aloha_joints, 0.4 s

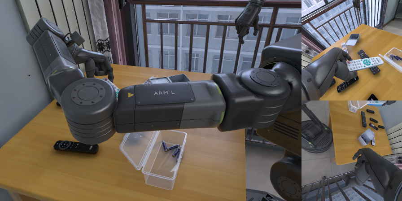R joints 122 61 -98 101 119 -84 -49, 451 -270 189, -1 -26 -97, 0 97 -26, 42, tips 15 8 117, 15 85 118, 6 44 74, -10 40 66, -22 39 59. L joints 108 69 -86 73 130 -95 -51, 469 400 193, -27 -12 -96, -40 91 -1, 20, tips 14 -24 124, 15 -73 125, 6 -45 63, -10 -43 56, -22 -42 51. Torso joints 174. Base. Camera -158 604 573, 70 -42 -58, -54 -84 -5
[1.887, 1.208, -1.502, 1.265, 2.265, -1.660, -0.889, 0.21, 0.014, -0.024, 0.124, 0.015, -0.073, 0.125, 0.006, -0.045, 0.063, -0.010, -0.043, 0.056, -0.022, -0.042, 0.051, 2.121, 1.067, -1.712, 1.768, 2.079, -1.467, -0.857, 0.43, 0.015, 0.008, 0.117, 0.015, 0.085, 0.118, 0.006, 0.044, 0.074, -0.010, 0.040, 0.066, -0.022, 0.039, 0.059, 0.174, 0.000, 0.000, 0.000]

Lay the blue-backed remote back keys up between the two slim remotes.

[1.849, 1.220, -1.582, 1.000, 2.335, -1.652, -0.838, 0.06, 0.016, -0.042, 0.120, 0.017, -0.055, 0.122, 0.006, -0.045, 0.063, -0.011, -0.044, 0.055, -0.022, -0.042, 0.051, 2.126, 1.068, -1.709, 1.769, 2.081, -1.472, -0.855, 0.43, 0.015, 0.009, 0.116, 0.015, 0.085, 0.118, 0.006, 0.044, 0.074, -0.010, 0.040, 0.066, -0.021, 0.039, 0.059, 0.173, 0.000, 0.000, 0.000]
